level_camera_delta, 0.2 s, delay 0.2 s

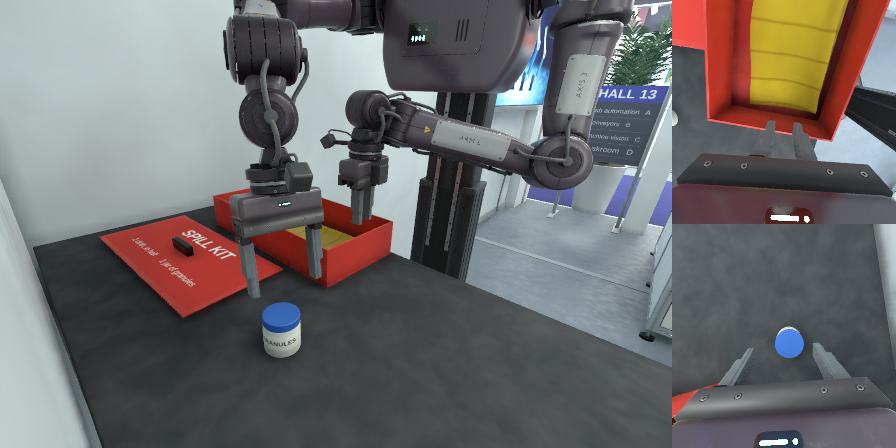R -63 240 382, 9 99 -14, -84 0 -55, 81. L 60 239 624, 0 100 0, 61 0 79, 25. Base. Camera 354, 1 38 92, 100 -3 0

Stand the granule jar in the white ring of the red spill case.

R499504501500500500500 L501499502500500500500
